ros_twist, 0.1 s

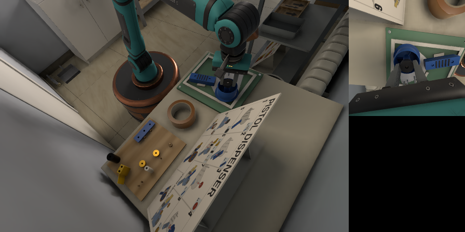R 792 -68 89, 0 0 -100, -94 -35 0, 33. Camera 971 -441 605, -43 25 -87, 75 63 -19

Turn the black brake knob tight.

twist: {linear: {x: 0.000, y: 0.001, z: 0.000}, angular: {x: -0.04, y: 0.02, z: -2.04}}
gripper: {position: 0.000}
